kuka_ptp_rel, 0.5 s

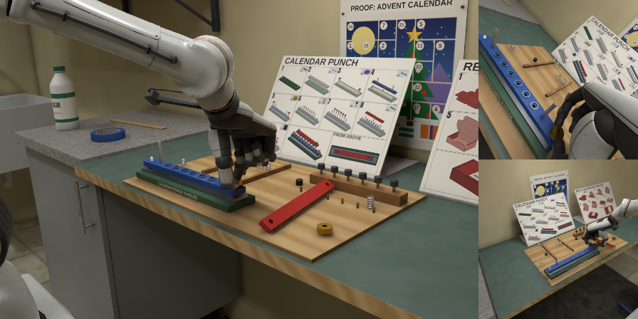R joints 23 -8 124 28 50 -85, 531 -70 913, 4 1 -100, 92 39 4, 8, tips 19 45 154, 30 85 157, 9 63 98, -14 59 88, -31 58 80. Torso joints 363. Base. Camera -57 -750 1229, 63 72 -28, 74 -67 -5

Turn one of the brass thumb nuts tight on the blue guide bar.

GRIP(15.6)
SET_thumb({thumb_x 1.6, thumb_y -13.3, thumb_z 2.0})
SET_index({index_x -2.8, index_y 11.8, index_z 2.7})
